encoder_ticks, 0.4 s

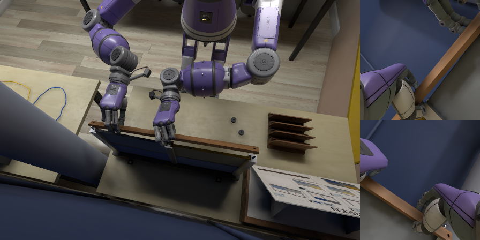R joints 56 52 -41 120 2 -57 65, 590 -209 1054, 62 5 -78, 79 -4 62, 24, tips 15 28 124, 24 67 125, 7 66 125, -9 40 66. L joints 93 9 -96 89 -17 -92 80, 627 -35 1056, 76 31 -57, -63 15 -76, 5, tips 16 -32 104, 19 -59 106, 6 -45 64, -10 -38 58. Torso joints 471. Base. Camera 799 63 1657, -40 -12 -91, -20 98 -4
2683,2640,1583,3408,2075,1400,2783,24,15,28,124,24,67,125,7,66,125,-9,40,66,3112,2147,960,3064,1850,1000,2959,5,16,-32,104,19,-59,106,6,-45,64,-10,-38,58,471,0,0,2048

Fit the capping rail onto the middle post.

2685,2639,1582,3405,2076,1401,2782,3,19,64,109,22,49,120,5,49,118,-9,40,63,3110,2146,957,3053,1846,1006,2965,6,18,-31,106,19,-58,105,6,-45,64,-10,-38,58,470,0,0,2048
